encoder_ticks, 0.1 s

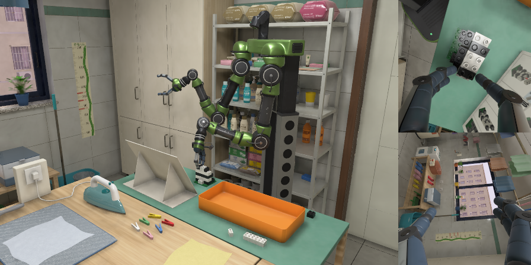R joints 14 17 139 0 -106 0, 608 -355 514, 97 -25 0, 0 0 100, 106, tips 0 -63 146, 12 61 147, -12 61 147. L joints -23 -1 111 -36 -98 -112, 455 127 112, -4 -4 -100, 58 81 -6, 41, tips 0 29 146, 12 -23 148, -12 -35 147. Torso joints 672. Base. Camera 895 1832 840, -24 -93 -29, -97 25 0
2210,2243,3632,2049,842,2047,106,0,-63,146,12,61,147,-12,61,147,1791,2039,3308,1636,928,770,41,0,29,146,12,-23,148,-12,-35,147,672,0,0,2048

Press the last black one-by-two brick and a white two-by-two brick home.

2210,2243,3632,2048,842,2047,106,0,-63,146,12,61,147,-12,61,147,1792,2041,3311,1636,925,767,51,0,34,146,12,-33,147,-12,-36,147,672,0,0,2048
